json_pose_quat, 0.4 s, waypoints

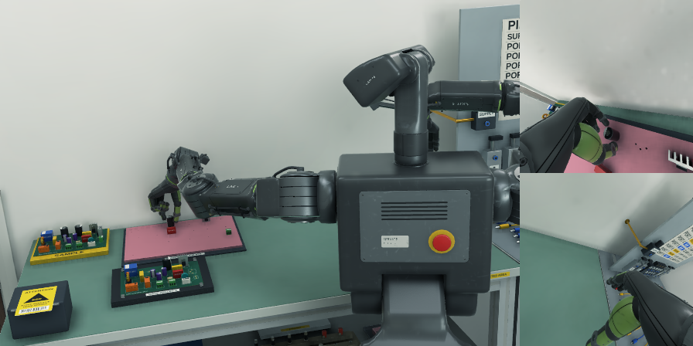R 459 -38 1053, 0 0 -100, 97 -26 0, 96, tips 15 -12 123, 21 106 124, 4 106 125, -13 107 122, -28 104 102. L 553 679 861, -1 0 -100, -44 -90 1, 18, tips 15 -24 125, 15 -70 125, 6 -43 74, -10 -40 66, -21 -39 60. Base. Camera -1204 83 1559, 94 17 -30, 15 -99 -7
{"right": {"position": [0.459, -0.038, 1.053], "rotation": [0.001, 0.793, 0.609, -0.001], "gripper": 0.096, "thumb": [0.015, -0.012, 0.123], "index": [0.021, 0.106, 0.124], "middle": [0.004, 0.106, 0.125], "ring": [-0.013, 0.107, 0.122], "little": [-0.028, 0.104, 0.102]}, "left": {"position": [0.553, 0.679, 0.861], "rotation": [0.003, 0.974, -0.227, -0.004], "gripper": 0.018, "thumb": [0.015, -0.024, 0.125], "index": [0.015, -0.070, 0.125], "middle": [0.006, -0.043, 0.074], "ring": [-0.010, -0.040, 0.066], "little": [-0.021, -0.039, 0.060]}, "base": [0.000, 0.000, 0.000]}

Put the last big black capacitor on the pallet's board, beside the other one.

{"right": {"rotation": [-0.002, 0.790, 0.614, -0.002]}, "left": {"gripper": 0.009, "thumb": [0.015, -0.031, 0.125], "index": [0.014, -0.066, 0.125], "middle": [0.006, -0.043, 0.073]}}
